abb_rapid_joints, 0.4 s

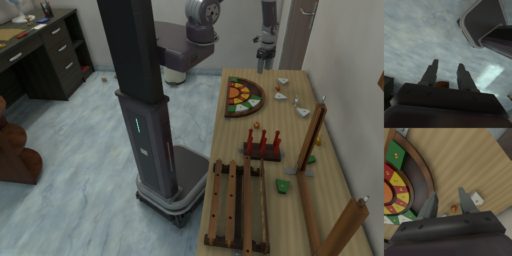R joints 17 55 23 84 1 18 85, 451 -309 85, 0 1 -100, 97 -24 0, 51. L joints 65 26 38 126 0 -10 65, 151 384 152, 0 0 -100, -76 -65 0, 47. Torso joints 803. Base. Camera -762 -763 745, 60 48 -65, 59 -80 -4
T_ROB_R: MoveAbsJ [17.4,55.3,22.5,84.3,1.5,18.0,84.9], vmax, fine, tool0;
T_ROB_R: g_MoveTo 50.6;
T_ROB_L: MoveAbsJ [65.3,26.3,37.6,126.4,-0.4,-10.2,65.3], vmax, fine, tool0;
T_ROB_L: g_MoveTo 46.7;
Set_torso [803.4];
Set_base [0.0,0.0,0.0];

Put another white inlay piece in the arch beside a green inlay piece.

T_ROB_R: MoveAbsJ [24.0,66.6,14.1,67.6,0.4,31.5,97.7], vmax, fine, tool0;
T_ROB_L: MoveAbsJ [65.3,26.3,37.6,126.4,-0.3,-10.3,65.2], vmax, fine, tool0;
